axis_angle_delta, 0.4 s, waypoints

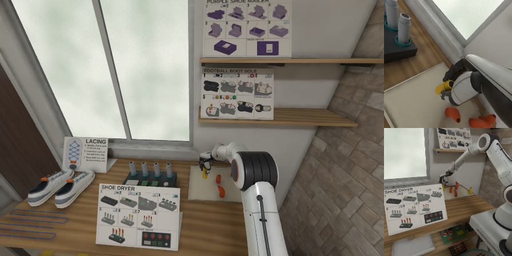R 796 128 114, 0 0 -100, 89 45 0, 28, tips 22 41 176, 33 89 178, 9 91 178, -14 57 86, -30 57 78. Base. Camera 34 163 853, 88 7 -46, 8 -100 0

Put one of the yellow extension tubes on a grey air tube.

position: -0.6 8.1 7.9; rotation: -0.63 0.48 -0.61 0.9; gripper: 1.3; thumb: 0.1 1.5 -0.4; index: -0.1 -0.7 -0.2; middle: 0.0 -0.9 -0.3; ring: -0.1 0.1 -0.5; little: -0.1 0.2 -0.5
base: 0.0 0.0 0.0
